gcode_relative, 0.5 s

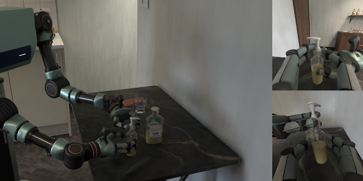R 656 62 847, 46 88 -4, 88 -47 -9, 33, tips 0 -23 145, 12 26 147, -12 29 146. L 658 71 899, 77 -64 0, -64 -77 -3, 14, tips 0 17 144, 12 -13 146, -12 -17 146. Camera 1106 -795 1427, -41 83 -36, 90 45 1

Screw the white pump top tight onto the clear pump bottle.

T1 G91 G1 X0.0 Y0.0 Z0.0 A0.0 B0.0 C0.0 S18.4
T2 G91 G1 X0.9 Y-0.1 Z2.7 A0.0 B0.0 C0.0 S0.0
